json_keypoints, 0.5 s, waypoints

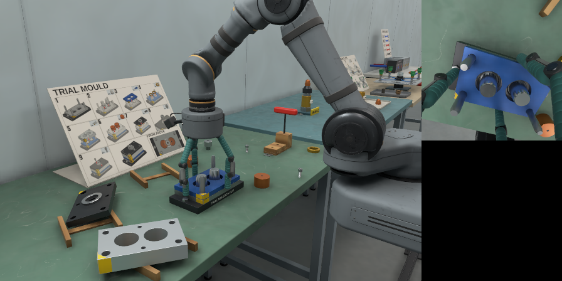R 470 200 37, 1 0 -100, 87 -50 1, 112. Base. Camera -61 819 411, 60 -74 -30, -78 -63 -1
{"arm": {"points": [469.0, 200.1, 156.5, 412.4, 232.9, 36.2, 526.8, 167.1, 36.9]}, "base": [0.0, 0.0, 0.000]}

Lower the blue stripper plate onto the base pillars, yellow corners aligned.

{"arm": {"points": [467.9, 199.3, 155.9, 405.1, 236.4, 35.2, 533.4, 162.6, 36.6]}}
